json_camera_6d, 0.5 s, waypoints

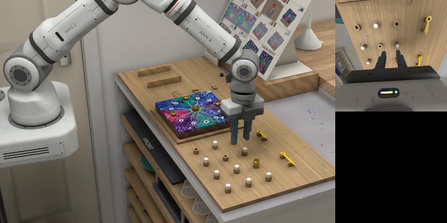R 205 71 1577, 1 86 51, 92 -21 33, 28. Base. Camera 952, -2 -86 -51
{"arm": {"position": [0.205, 0.071, 1.577], "rotation": [-0.393, -0.466, 0.793, 0.920, -0.206, 0.334], "gripper": 0.028}, "base": [0.000, 0.000, 0.000]}

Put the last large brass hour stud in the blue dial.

{"arm": {"position": [0.248, 0.129, 1.560], "rotation": [-0.392, -0.462, 0.796, 0.920, -0.210, 0.332], "gripper": 0.028}, "base": [0.000, 0.000, 0.000]}
